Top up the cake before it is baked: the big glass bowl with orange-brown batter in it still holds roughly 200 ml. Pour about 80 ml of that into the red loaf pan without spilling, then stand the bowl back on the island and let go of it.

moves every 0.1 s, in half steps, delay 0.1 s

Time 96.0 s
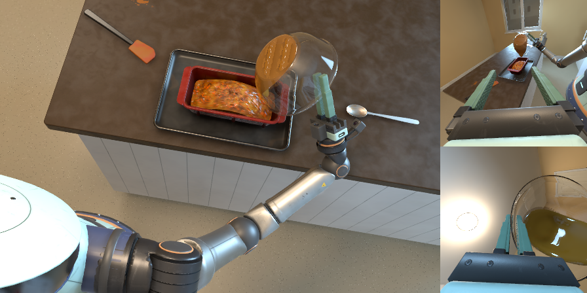C568 R567698376474428564454568558010e523753298 L395687365595516528528504404080e323741319

R518508496507500519500e487506511
Re493502509
R492486501504500499500e498498507
R477478502502500489500e504496505
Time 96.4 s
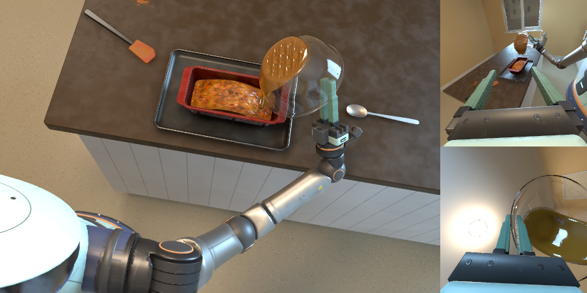C568 R570700376480425563449563559010e523753298 L395687364595516528528504404080e323741320

R467472503502500482500e506496504
R463470504502500480500e508496504
R464472506500500483500e506496504
R472478504502500487500e503496503
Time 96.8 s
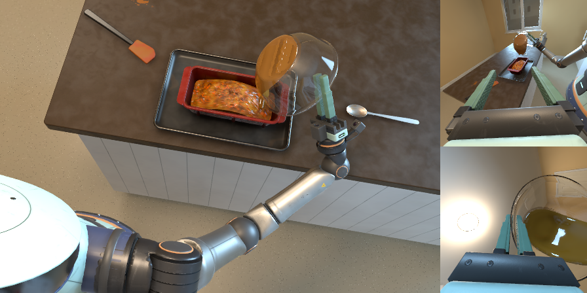C568 R563696377467431565460572557010e525752298 L395687365595516528528504404080e323741320

R484486502e499498504
R500494500506500504500e494500508
R516500497507502514500e489504510
R529508492509502525500e483508512
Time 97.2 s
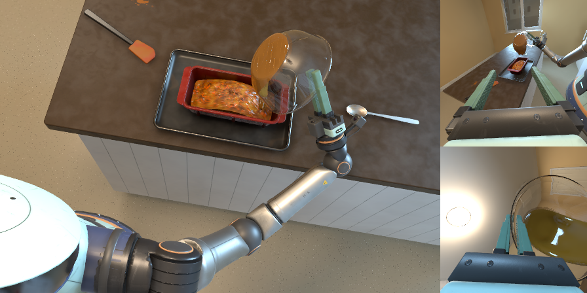C568 R561695378464433565464574556010e526752297 L395687364595516528528504404080e323741320

R527508493508500523500e485506512
R512502498505498513500e491502510
R503492497505500507500e494500508
Re493500509
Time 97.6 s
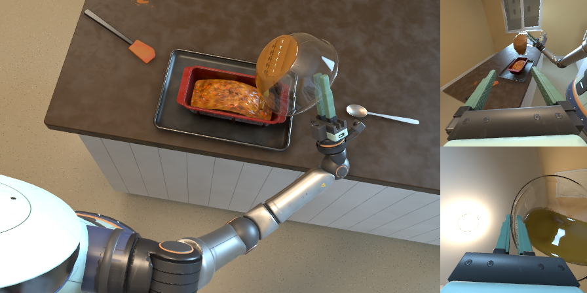C568 R565697377471429564456570557010e524753298 L395687365595516528528504404080e323741320

Re494500508
R498494501e494502508
Re494502508
Re494500508
